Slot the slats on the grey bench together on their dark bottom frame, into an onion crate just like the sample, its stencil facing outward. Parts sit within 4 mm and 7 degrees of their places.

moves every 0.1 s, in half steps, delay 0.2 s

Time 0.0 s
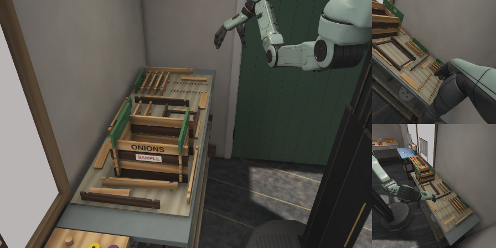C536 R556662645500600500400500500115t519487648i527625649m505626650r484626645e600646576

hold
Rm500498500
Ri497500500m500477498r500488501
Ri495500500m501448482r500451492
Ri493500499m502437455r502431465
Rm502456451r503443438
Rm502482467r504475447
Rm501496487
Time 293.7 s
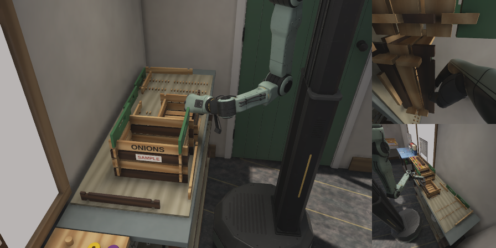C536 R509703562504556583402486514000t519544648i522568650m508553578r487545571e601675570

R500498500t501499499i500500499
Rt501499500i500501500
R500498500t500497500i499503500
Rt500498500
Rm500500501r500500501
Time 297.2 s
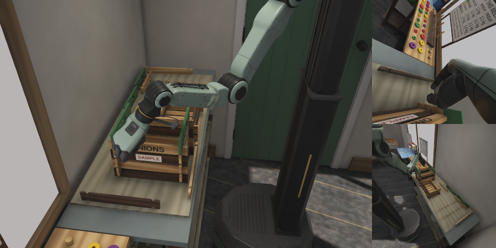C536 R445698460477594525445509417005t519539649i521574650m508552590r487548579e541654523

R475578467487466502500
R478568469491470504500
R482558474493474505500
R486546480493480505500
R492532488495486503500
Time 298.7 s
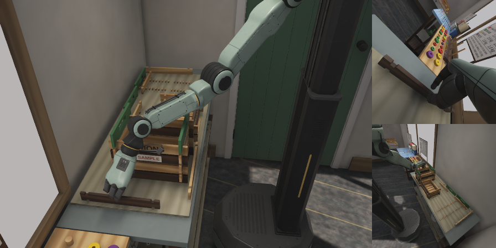C536 R438724449470595509475501403005t519539649i521574650m508552590r487548579e527642519

hold
R501502502
hold
hold
Rt500502500
Rt500505500i500497500
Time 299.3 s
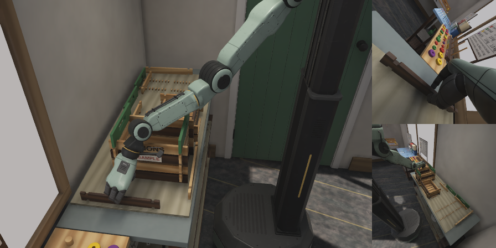C536 R438726449470595508475501403005t519539649i521574650m508552590r487548579e526641519

Rt500505500
Rt500505500i500496500
Rt500505500i500496501
Rt500501500i500499500
Rt500506497i501494497m500500498r500500499
Rt501513495i502488495m500499496r500500496
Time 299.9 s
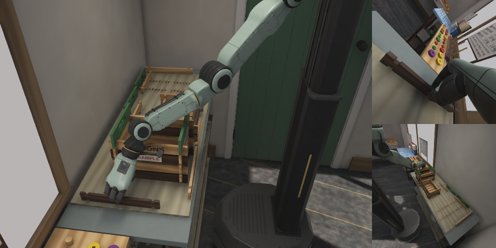C536 R438726449470595508475501403000t519544649i521571651m508552590r487548579e526641519

Rt502516494i503485494
Rm500500496r500500496
Rm500500496r500500497
Rm500500496r500500497
Rm500500496r500501497
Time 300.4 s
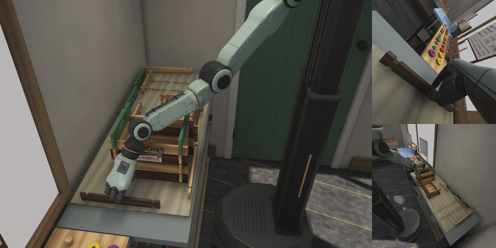C536 R438726449470595508475501403000t520546648i522569650m508552584r487548574e526641519

Rr500497499
Rr500497499
hold
Rr500499499
hold
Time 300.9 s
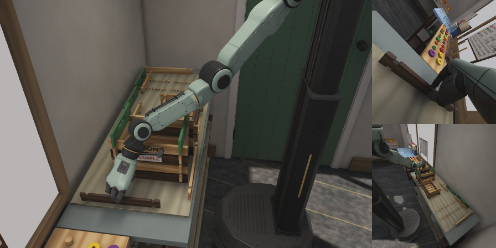C536 R438726449470595508475501403000t520546648i522569650m508552580r487546571e526641519

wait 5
R500482500
R500462500
R503442505498496501500
R504428509498492501500
R505414514500492500500
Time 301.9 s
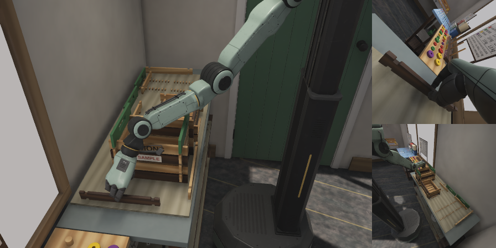C536 R438721449470595508475500403000t520546648i522569650m508552580r487545571e530645521

R504404519500492500500
R505396525
R506394530499500498500
R508394536499506498500
R509396542500512500500
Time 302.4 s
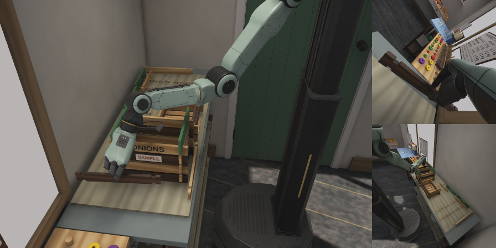C536 R440695454468595505481499402000t520546648i522569650m508552580r487545571e533650526

R510398549500518500500
R511402555499524498500
R513410564499530498500
R514416573502536499500
R516428584502540499500
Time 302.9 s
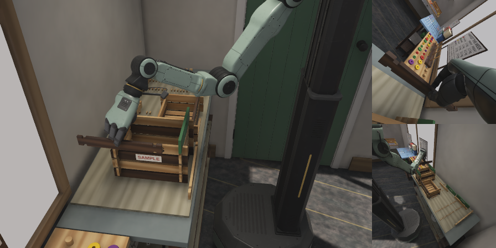C536 R443667468468595508466496406000t520546648i522569650m508552580r487545571e534653530

R519442591500544500500
R519464598500546500500
R519482606499548498500
R520498607499546498500
R522510609502544499500
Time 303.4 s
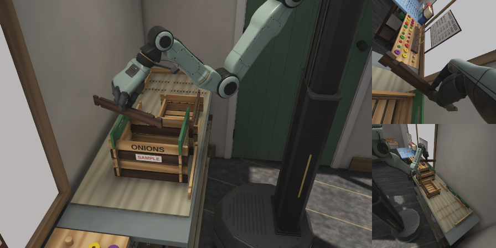C536 R448652493473595518432495427000t520546648i522569650m508552580r487545571e538657536

R522520609502540499500
R519526608500536500500
R519530608501534502500
R520530607503532501500
R520530607502528499500
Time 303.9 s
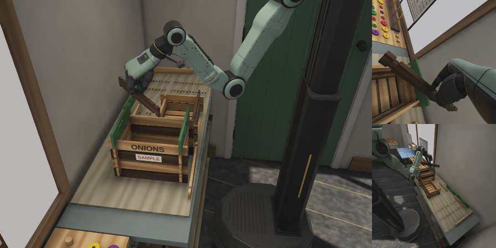C536 R454656523481595525410493457000t520546648i522569650m508552580r487545571e548665546

R520532607502526499500
R520536607500524500500
R521540605500524500500
R521550595503526501500
R522558585503530501500
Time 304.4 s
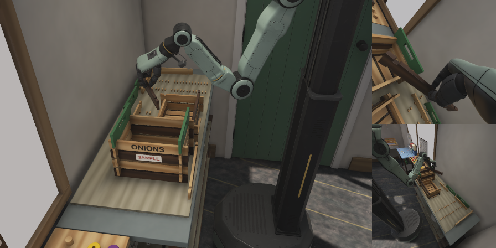C536 R460665552488595528402493481000t520546648i522569650m508552580r487545571e559671556

R520566564500532500500
R515572543500532500500
R511574524503530501500
R508568509503528501500
R507552500503522501500
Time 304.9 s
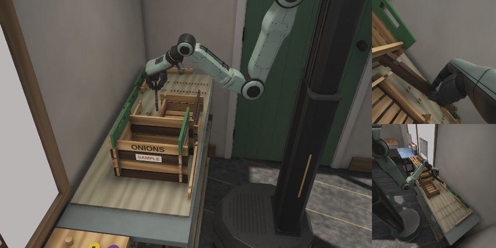C536 R466683571496595530401493509000t520546648i522569650m508552580r487545571e572674559

R506536498503516501500
R503520498500508500500
hold
hold
hold
